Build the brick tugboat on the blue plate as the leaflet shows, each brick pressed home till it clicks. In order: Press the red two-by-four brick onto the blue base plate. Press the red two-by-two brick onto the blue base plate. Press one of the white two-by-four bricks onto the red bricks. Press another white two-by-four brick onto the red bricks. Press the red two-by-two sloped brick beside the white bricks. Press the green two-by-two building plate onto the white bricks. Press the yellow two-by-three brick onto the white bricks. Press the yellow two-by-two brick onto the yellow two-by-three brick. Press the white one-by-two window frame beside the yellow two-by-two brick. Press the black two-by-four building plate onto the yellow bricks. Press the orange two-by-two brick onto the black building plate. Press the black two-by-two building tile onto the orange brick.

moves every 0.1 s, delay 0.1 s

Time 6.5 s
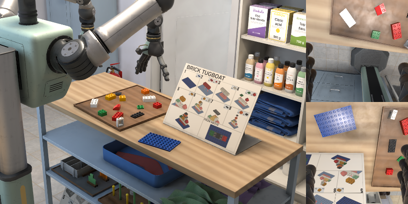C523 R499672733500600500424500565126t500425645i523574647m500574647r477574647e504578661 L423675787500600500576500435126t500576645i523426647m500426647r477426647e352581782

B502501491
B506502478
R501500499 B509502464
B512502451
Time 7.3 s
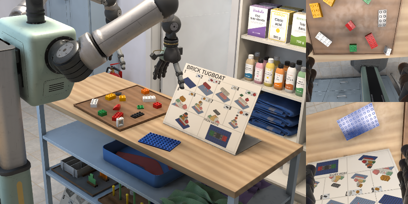C523 R520672708500600500444500583126t500425645i523574647m500574647r477574647e506578636 L461675780500600500557500418126t500576645i523426647m500426647r477426647e391581793

B517504428
B516504432
B515503438
B513503447
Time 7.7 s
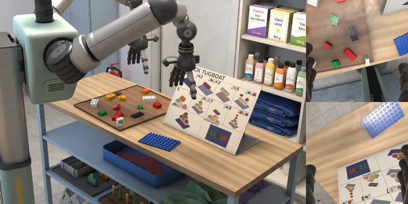C523 R532672684499600500462500593126t500425645i523574647m500574647r477574647e504578617 L489675767499600500538500408126t500576645i523426647m500426647r477426647e423581794

B510502458
B507502471
B503501486
hold
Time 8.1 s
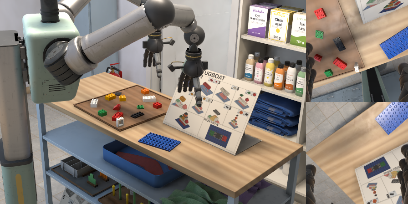C523 R536672672499600500471500596126t500425645i523574647m500574647r477574647e501578608 L501675759499600500530500404126t500576645i523426647m500426647r477426647e437581792

hold
hold
hold
hold
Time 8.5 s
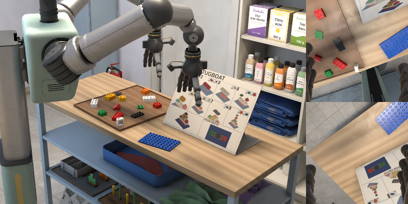C523 R536672673500600500471500596126t500425645i523574647m500574647r477574647e501578609 L500675759500600500530500404126t500576645i523426647m500426647r477426647e437581792

hold
hold
hold
hold
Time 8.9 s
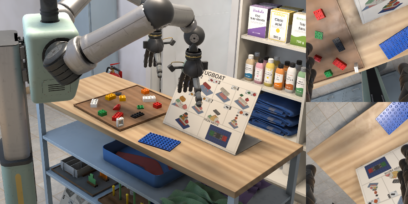C523 R536672673499600500471500596126t500425645i523574647m500574647r477574647e501578609 L500675759500600500530500404126t500576645i523426647m500426647r477426647e437581792

Li500495498r500495498
Li500485492r500485492
Li500483491r500483491
Li500477486r500477486
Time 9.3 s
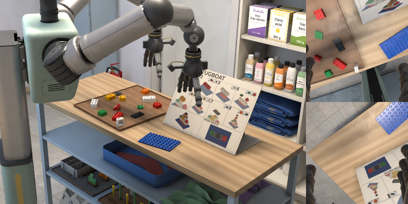C523 R536672673499600500471500596126t500425645i523574647m500574647r477574647e501578609 L500675759500600500530500404126t500576645i523415641m500426647r477415641e437581792

hold
Li500489492r500489492
hold
Li500498498r500498498
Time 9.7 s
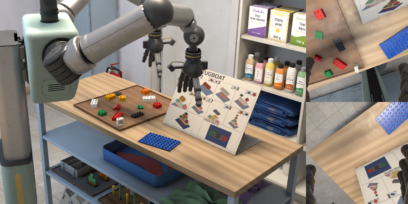C523 R536672673499600500471500596126t500425645i523574647m500574647r477574647e501578609 L500675759500600500530500404126t500576645i523398629m500426647r477398629e437581792

R500500497 L498500499t500498500m500502500
R502500488 L495502500500498500500t500494500m500506500
R505499477 L491505500500495500500t500491500m500509500
R509498466 L487508500500493500500t500490500m500510500
R511499458 L484510500500492500500t500490500m500510500
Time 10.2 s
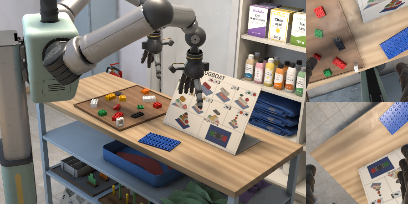C523 R538672666499600500471500596126t500425645i523574647m500574647r477574647e500579602 L498677759500600500534500406117t500569645i523400632m500434647r477400632e435582794

R512500455e494501473 L482511501500491500500t500491500m500510500
R512499456e493501476 L482511501500491500500t500493500m500511500
R510499460e494502479 L483511502500491500500t500494500m500511500
R509499465 L483511502500491500500t500494500m500511500
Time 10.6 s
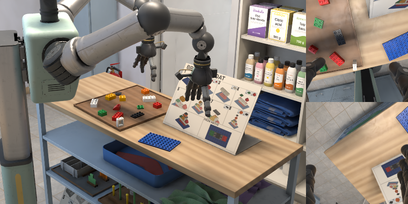C523 R544672645499600500471500596126t500425645i523574647m500574647r477574647e497579589 L490683760499600500548500412093t500558646i523401632m500448647r477401632e431586799

R507499473 L482511502500491500500t500493500m500511500
R505499480 L482511502500491500500t500492499m500511500
R502499490 L482511502500491500500t500492499m500512500
L482511502500490500500t500491500m500512500
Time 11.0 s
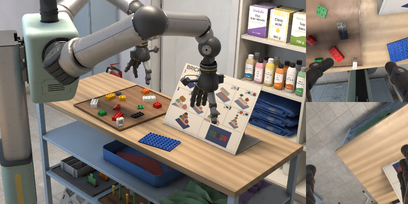C523 R547672636499600500471500596126t500425645i523574647m500574647r477574647e496580584 L483687761500600500558500419075t500552645i523401632m500459647r477401632e427590803

L483511502500491500500t500491500m500510500
L483511502500491500500t500491500m500505500
L482511501500491500500t500491500m500503500
L482512501500491500500t500491500
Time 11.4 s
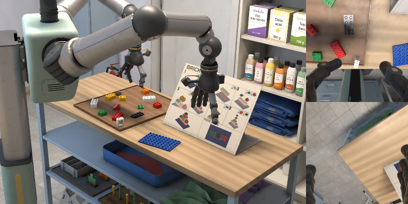C523 R547672636500600500471500596126t500425645i523574647m500574647r477574647e496580584 L476692762500600500569500428055t500543645i523401632m500469647r477401632e423593806

L482511501500491500500t500490500
L482511502500491500500t500497499m500507498e492506505
L483512502500491500500t500488497i500500499m500521493r500500499
L484512501500490499500t500498500i500497497m500499500r500497497
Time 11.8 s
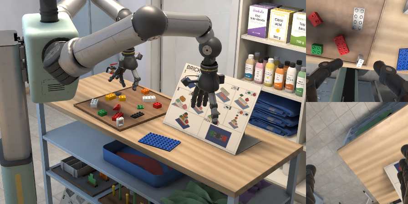C523 R547672636500600500471500596126t500425645i523574647m500574647r477574647e496580584 L469698763500600500579500438043t500534645i523401632m500474646r477401632e419597809

L484513501500490500500t500496500m500500501
L484514501500491500500t500501501m500489503e493514506
L485514501500491500500i500498498r500498498e493519507
L486515501500491500500i500498498r500498498
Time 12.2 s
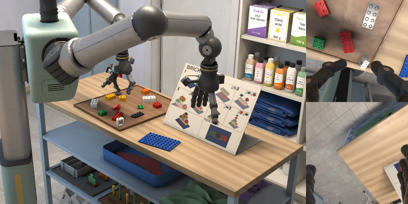C523 R547672636500600500471500596126t500425645i523574647m500574647r477574647e496580585 L462704763500600500587500450038t500531645i523402633m500475646r477402633e415603812

L488516501500491500500
L490517501501491500500i500498498r500498498
L493515500501492500500e500514503
L496513499500494500500e500516503
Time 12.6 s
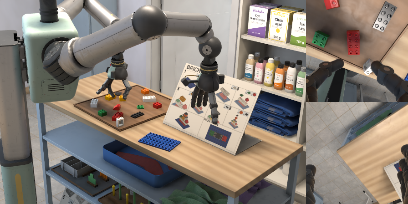C523 R547672636500600500471500596126t500425645i523574647m500574647r477574647e496580585 L458711764500600500593500462041t500531645i523404635m500472646r477404635e414609813

L498511500500496500500i500496497r500496497
L498508500
L498504499
Li500496496r500496496
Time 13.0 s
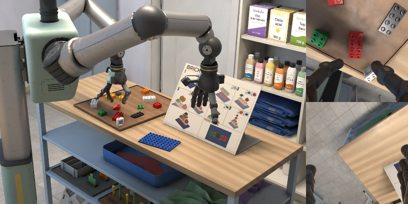C523 R547672636500600500471500596126t500425645i523574647m500574647r477574647e496580585 L457716764500600500594500467041t500531645i523402633m500472646r477402633e415612814

Li500496496r500496496
L499499500
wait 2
R498499499 L499499499
hold
R498498499
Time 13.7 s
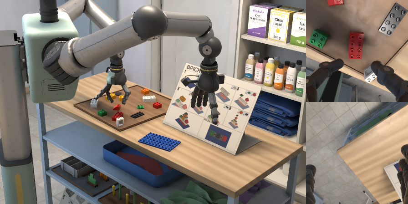C523 R547672636500600500471500596126t500425645i523574647m500574647r477574647e496580584 L457716764500600500594500467041t500531645i523402633m500472646r477402633e415612814

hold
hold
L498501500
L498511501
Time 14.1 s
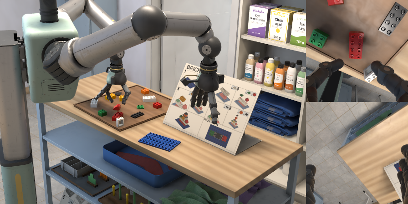C523 R546672636500600500471500596126t500425645i523574647m500574647r477574647e495580584 L457716764500600500594500467041t500531645i523402633m500472646r477402633e414612814

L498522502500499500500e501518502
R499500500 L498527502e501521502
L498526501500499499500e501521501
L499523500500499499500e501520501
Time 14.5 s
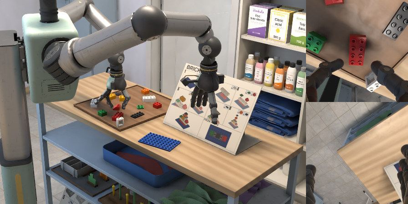C523 R547672636500600500471500596126t500425645i523574647m500574647r477574647e495580584 L457726765500600500595500468042t500531645i523402633m500472646r477402633e415620814

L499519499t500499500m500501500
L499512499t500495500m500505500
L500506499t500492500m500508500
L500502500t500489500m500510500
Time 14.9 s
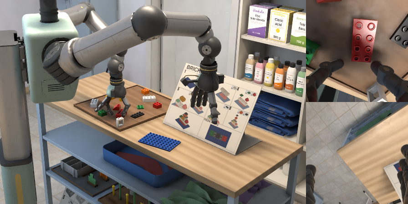C523 R546672636500600500471500596126t500425645i523574647m500574647r477574647e495580584 L457733765500600500595500468037t500529645i523402633m500474646r477402633e416625814

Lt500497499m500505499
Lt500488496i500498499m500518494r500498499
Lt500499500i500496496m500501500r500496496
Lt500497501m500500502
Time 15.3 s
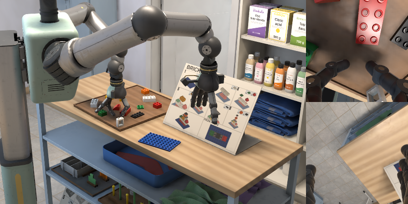C523 R546672636500600500471500596126t500425645i523574647m500574647r477574647e495580584 L457733765500600500595500468012t500519643i523400632m500488644r477400632e416625814

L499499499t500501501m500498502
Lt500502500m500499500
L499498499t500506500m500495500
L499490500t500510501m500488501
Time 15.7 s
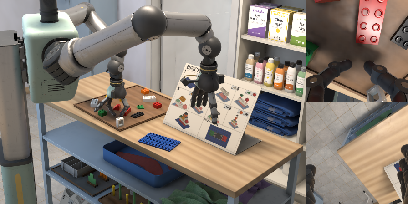C523 R547672636500600500471500596126t500425645i523574647m500574647r477574647e495580584 L457733765500600500595500468019t500521644i523398629m500484646r477398629e416625814

L499478500t500510501m500487501
L499473500
L499475499t500504500
L499482499
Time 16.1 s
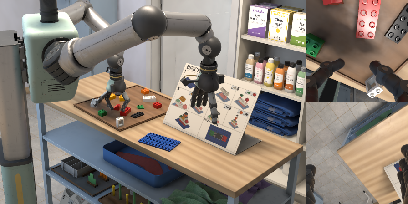C523 R546672636500600500471500596126t500425645i523574647m500574647r477574647e495580584 L457722765501600500595499469041t500530645i523398629m500472647r477398629e412621815

hold
hold
hold
hold
